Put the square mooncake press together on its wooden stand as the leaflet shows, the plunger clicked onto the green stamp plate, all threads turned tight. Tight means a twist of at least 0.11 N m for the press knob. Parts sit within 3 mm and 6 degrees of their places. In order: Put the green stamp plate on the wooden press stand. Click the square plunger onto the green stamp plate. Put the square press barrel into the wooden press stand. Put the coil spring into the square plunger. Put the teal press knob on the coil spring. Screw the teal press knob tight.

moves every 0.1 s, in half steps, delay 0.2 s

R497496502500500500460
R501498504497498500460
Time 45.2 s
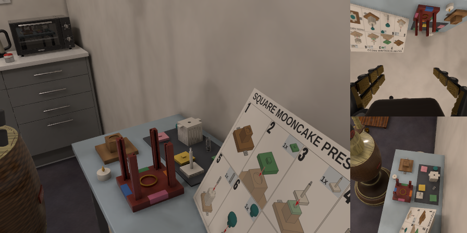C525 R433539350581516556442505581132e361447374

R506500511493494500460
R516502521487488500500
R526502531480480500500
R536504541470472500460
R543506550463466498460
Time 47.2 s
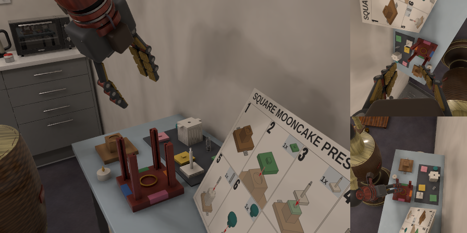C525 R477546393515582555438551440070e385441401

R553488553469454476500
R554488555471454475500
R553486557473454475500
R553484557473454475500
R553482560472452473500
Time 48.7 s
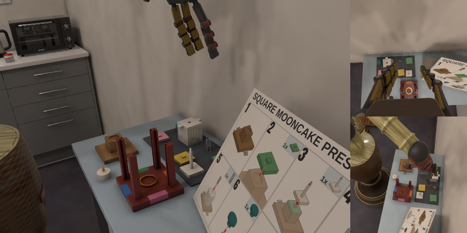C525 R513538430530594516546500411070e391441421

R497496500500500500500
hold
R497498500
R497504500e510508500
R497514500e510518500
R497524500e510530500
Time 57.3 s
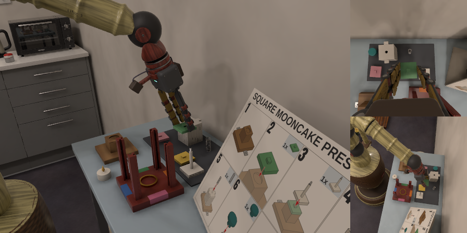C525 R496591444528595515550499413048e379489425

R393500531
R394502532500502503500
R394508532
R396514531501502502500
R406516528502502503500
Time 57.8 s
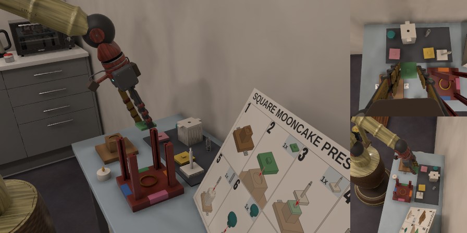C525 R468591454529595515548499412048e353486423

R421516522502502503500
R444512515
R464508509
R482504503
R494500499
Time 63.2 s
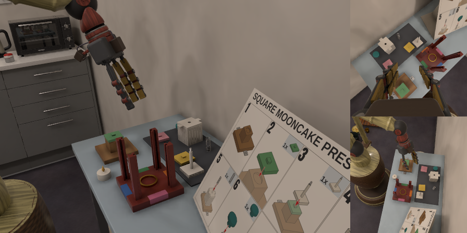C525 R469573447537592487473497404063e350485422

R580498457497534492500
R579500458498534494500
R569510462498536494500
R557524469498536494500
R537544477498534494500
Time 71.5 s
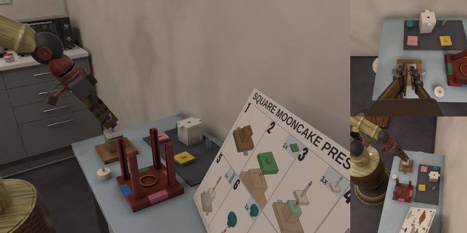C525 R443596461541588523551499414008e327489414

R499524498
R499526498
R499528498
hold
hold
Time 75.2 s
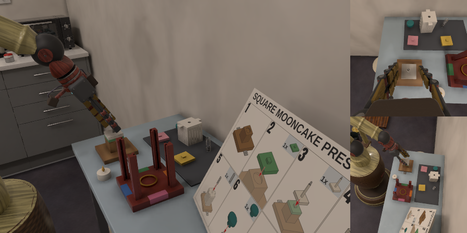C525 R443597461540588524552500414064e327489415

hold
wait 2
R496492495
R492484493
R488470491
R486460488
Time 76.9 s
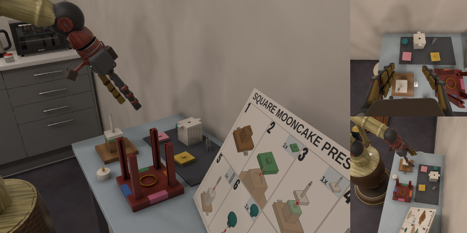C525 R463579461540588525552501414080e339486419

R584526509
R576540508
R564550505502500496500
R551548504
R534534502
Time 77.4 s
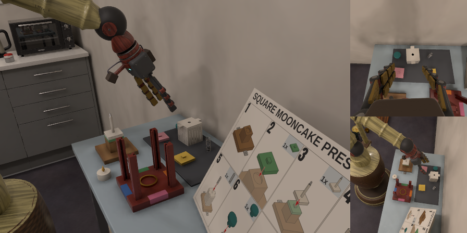C525 R487585464539588525553501415080e364487425

R520520500
R507510500
hold
R498496497
hold
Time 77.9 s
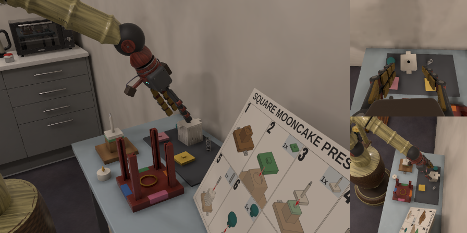C525 R496594465541588526553501415080e375489427

hold
hold
R503504500
R507514502
R513526508
R516534511
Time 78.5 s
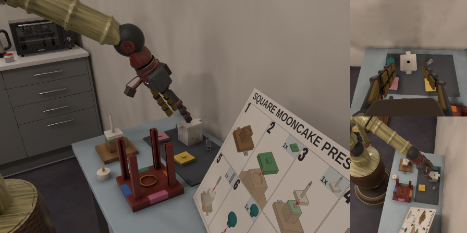C525 R496594465541587526553501415080e375489427

R517538512
R517536510
R513532508
R512526506
R508518504
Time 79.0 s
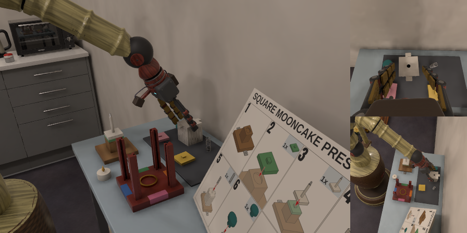C525 R501604468541588526553501415080e383492430

R505510504
R501502502
hold
hold
R498498497500500500471
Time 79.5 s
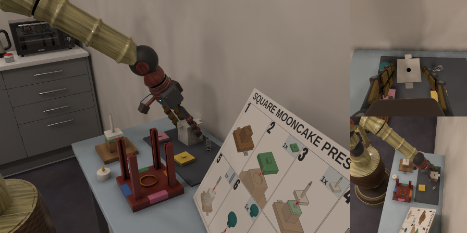C525 R503609470541588526553501415080e387494431

hold
hold
hold
hold
hold
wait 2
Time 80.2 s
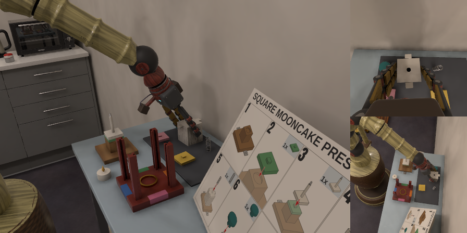C525 R503609469541588526553500415066e387494431

hold
hold
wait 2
R499488498
R496478498
R489460496
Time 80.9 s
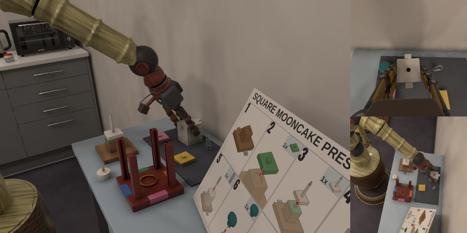C525 R503609469541588526553501415057e387494431

R481444494
R470422493500502500500
R461412492
R456406491501504502500
R454406492
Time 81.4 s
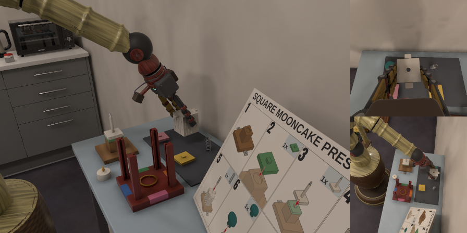C525 R500598469541587526552500415057e379491429

R448412491500502500500
R442420489500502500500
R430438488498504501500
R420456488
R409480486501502502500
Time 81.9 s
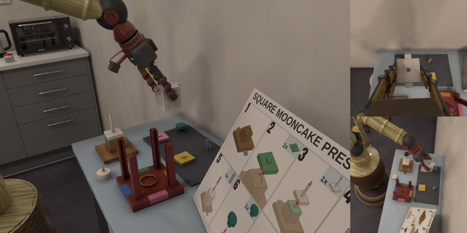C525 R486575467542587525550500413057e359486425

R401494482501502502500
R396504481
R397508483500502503500
R409514486500504503500
R423516488
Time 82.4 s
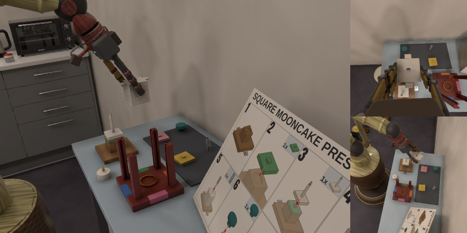C525 R462570463543587524548500412057e334486418

R446512491
R464506492
R484502495
hold
hold
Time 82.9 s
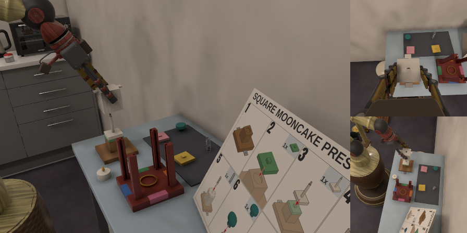C525 R444573461543587523546500411057e319490411

hold
R496506498
R496518498
R498536497
R498548497
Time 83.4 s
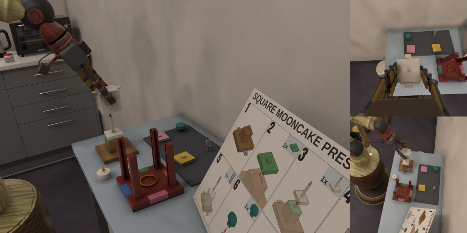C525 R444574461542588523546500411057e319490411

R498548497
R498540497
R498530497
R498522497
R498516497
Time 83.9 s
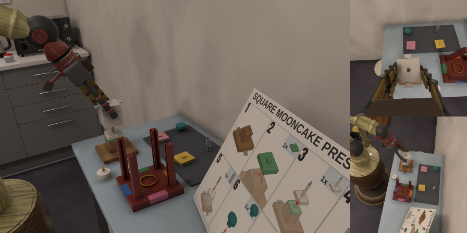C525 R443586461543588523546500411057e322490412

R498514497
R499514498
R499516498
R498518497
R498522497
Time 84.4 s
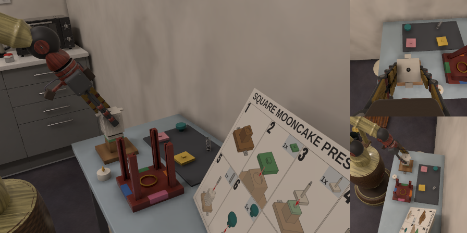C525 R443592461543588523546500411057e324490413

R498528497
R499534498
R499534498
R498532497
R498526497
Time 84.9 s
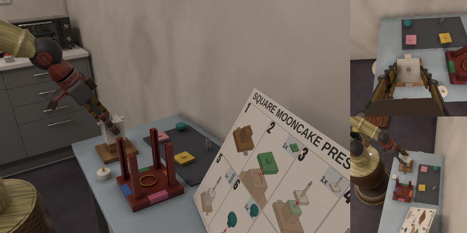C525 R443600461543588523546500411057e327490414

R498518497
R498510497
R499504498
hold
hold
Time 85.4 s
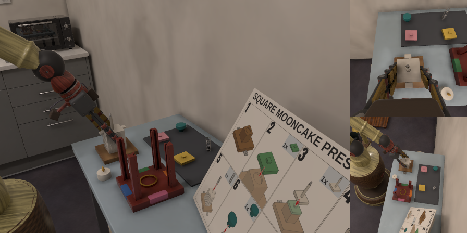C525 R443607461543588523546500411057e331490415

R499498498500500500515
hold
hold
hold
hold
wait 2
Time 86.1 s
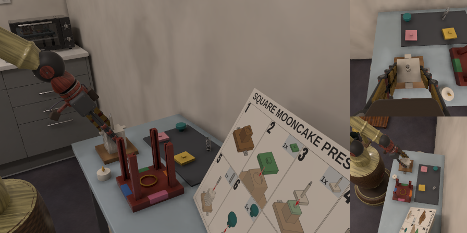C525 R443607461543588523546500411057e331490416

hold
hold
hold
hold
hold
R498496497
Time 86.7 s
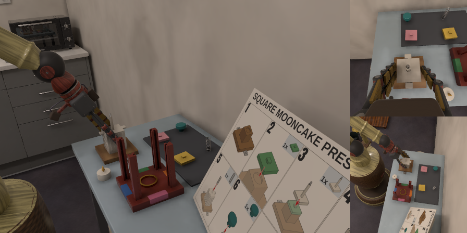C525 R443607461543588522546500411072e331490416

R495492496
R492484493
R486470491
R482458489
R478442487500502500500
R480430487
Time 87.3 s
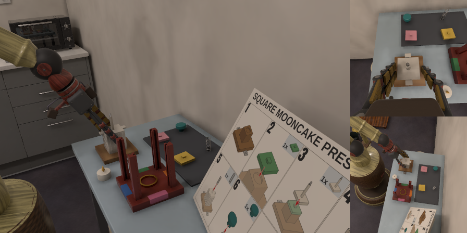C525 R442604460543588523546500411072e327490414

R487420490500504500500
R500414493500506500500
R522422493500508500500
R544436492501510502500
R571460491501510502500
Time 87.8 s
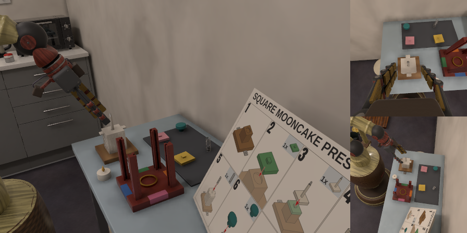C525 R438583458544587521543500410072e315492410

R592480488500510500500
R603494487499510498500
R606496488499510498500
R608496486500510497500
R606496485500510497500
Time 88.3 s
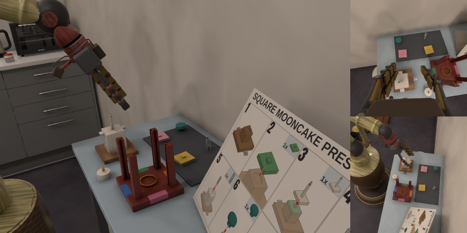C525 R460576455545588517535501406072e335486418

R604500484500510497500
R600506487500510497500
R593520487499510496500
R583536490499510496500
R570558492500508497500
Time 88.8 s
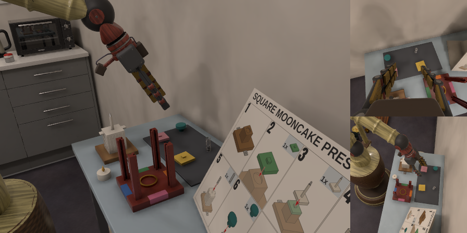C525 R486577452546588514527501404072e356485423

R560574493500508497500
R550578493500508497500
R538568494500508497500
R525550496500506497500
R515528496
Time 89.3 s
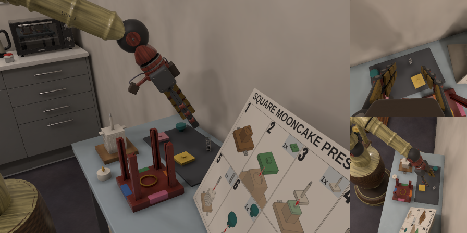C525 R506595450547588509519500402072e380491427

R505510496500502497500
R500502497
hold
hold
R503506500500500500466
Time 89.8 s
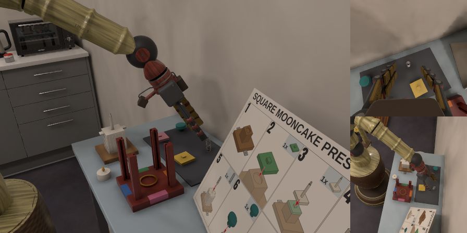C525 R509601450549587508516500401072e384492428

R508516501
R516528501
R521534502
R521536502
R518530504
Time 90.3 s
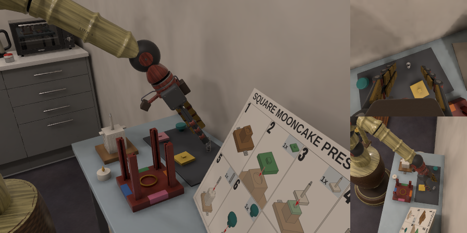C525 R511605450549587508516500401072e387494429

R511520502
R506512501
R502504499
hold
hold
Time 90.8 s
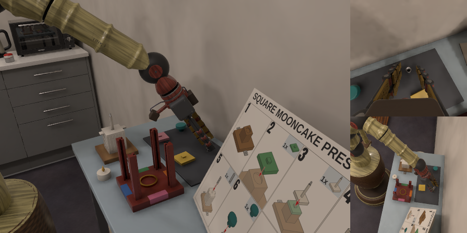C525 R516613451549587508516500401040e394497430

R499498498500500500473
hold
R499496498
hold
hold
hold
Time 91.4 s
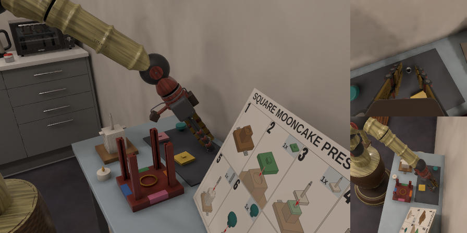C525 R516613451549587508516500401037e394497430

hold
hold
hold
hold
R499490498
R499482498
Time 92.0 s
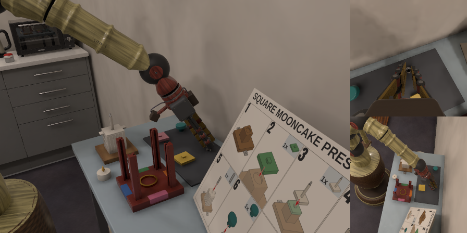C525 R516613451549587508516500401014e394497430

R496470498
R493460498
R484444499
R476430501
R460418503
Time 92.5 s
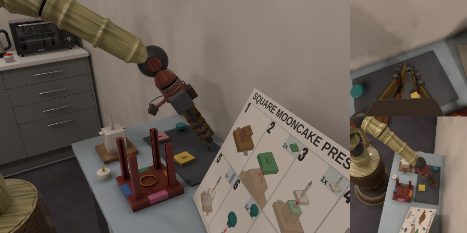C525 R515605451549587508516500401014e390494429

R446414505
R438410507
R432410509
R424424510
R416438508
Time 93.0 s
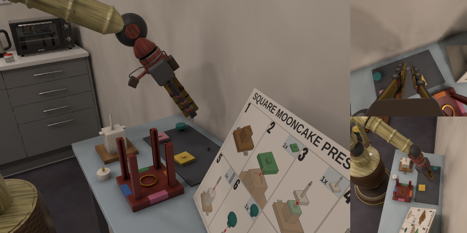C525 R502585453549587508516500401014e374489427

R406460511500498503500
R397478513
R392492514
R388500512501498502500
R387508513
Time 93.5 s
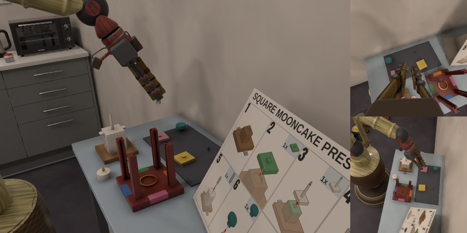C525 R478573456549587508517500401014e350485422

R390514513
R401516512
R416516508
R439514506
R461510505
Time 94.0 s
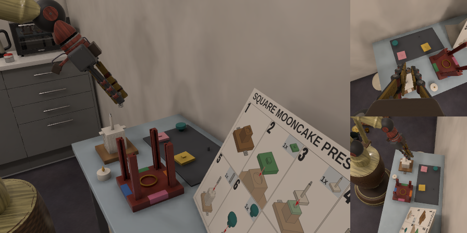C525 R450576460550586509517500401014e327489412

R481504502
hold
hold
R499500498
R498504497
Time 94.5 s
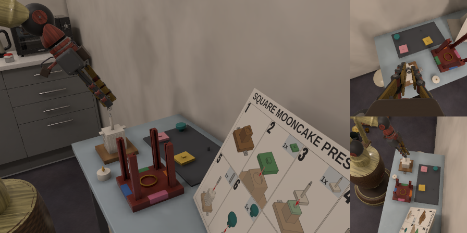C525 R443578461549587509517500402014e321491407

R498510497
R498514497
R499514498
R499512498
R496512498
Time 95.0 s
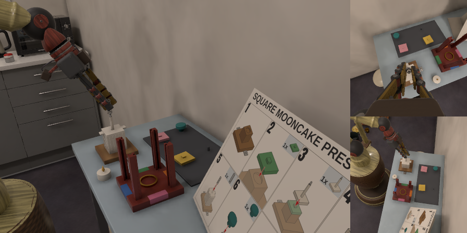C525 R443581461549587509517500402014e322490407

R496514498
R498520497
R499528498
R499532498
R499530498
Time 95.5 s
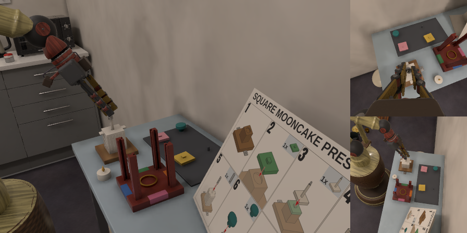C525 R443586461549587509517500402014e323490408

R498526497
R498520497
R498510497
R498504497
hold
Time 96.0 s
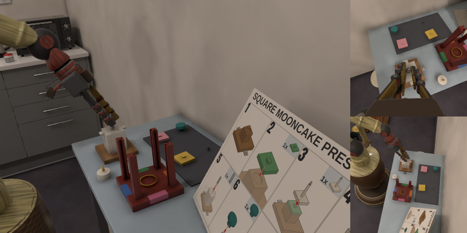C525 R443594461549587509517500402014e327490409

hold
R500498497500500500540
R500498497500500500540
R499498498500500500540
R498498497500500500540
R498498497500500500540
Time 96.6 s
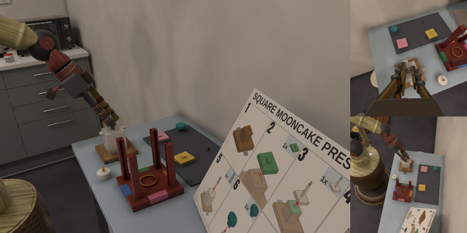C525 R443594461549587509517500402014e327490410

R499498498500500500540
hold
hold
hold
hold
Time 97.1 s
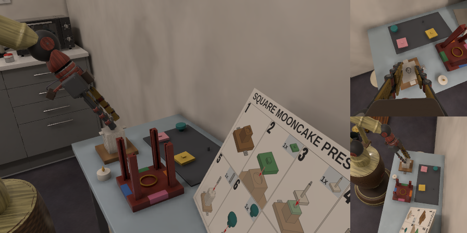C525 R443595461549587509517500402041e327490410

R498494497
R495490496
R492484496
R484472495
R481462494500498500500
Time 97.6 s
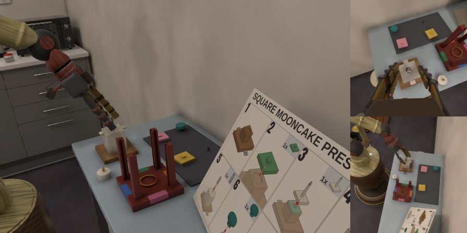C525 R443594461549587509517500402057e326490409

R486460498498494501500
R495466504497490502500
R514480509495482504500
R528496514492476506500
R542506519490470507500
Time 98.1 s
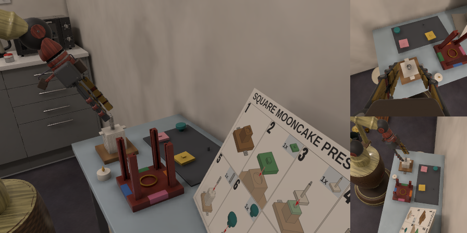C525 R440586461548587510522499402057e321491406

R548510521490468507500
R548512521490466507500
R547512522489466508500
R547510522489466508500
R548510521490466507500
